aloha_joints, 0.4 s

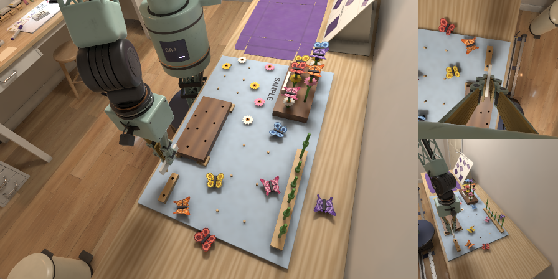R joints -8 41 107 -1 32 28, 776 105 939, 1 0 -100, -33 -94 0, 8. Torso joints 158. Base. Camera 1092 349 1531, -53 -17 -83, -7 99 -15
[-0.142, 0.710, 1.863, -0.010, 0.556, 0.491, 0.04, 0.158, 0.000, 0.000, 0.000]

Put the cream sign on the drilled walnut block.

[-0.205, 0.603, 2.112, -0.009, 0.428, 0.553, 0.03, 0.158, 0.000, 0.000, 0.000]
